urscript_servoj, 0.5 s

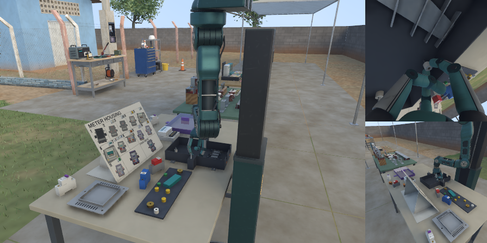R joints 65 -16 111 -6 -81 -156, 164 -150 35, -1 42 -91, -1 91 42, 25, tips 0 29 106, 15 8 154, -14 8 153. Torso joints 841. Base. Camera -185 959 646, 34 -88 -34, -93 -36 0
servoj([1.1392, -0.2841, 1.9355, -0.1089, -1.4117, -2.7190])
rq_move(212)
set_thumb([0.000, 0.029, 0.106])
set_index([0.015, 0.008, 0.154])
set_middle([-0.014, 0.008, 0.153])
set_torso([0.841])
set_base([0.000, 0.000, 0.0000])

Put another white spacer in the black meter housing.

servoj([1.1378, -0.2817, 1.8846, -0.1107, -1.3632, -2.7121])
rq_move(237)
set_index([0.004, 0.003, 0.149])
set_middle([-0.004, 0.002, 0.148])
set_base([0.000, 0.000, 0.0002])
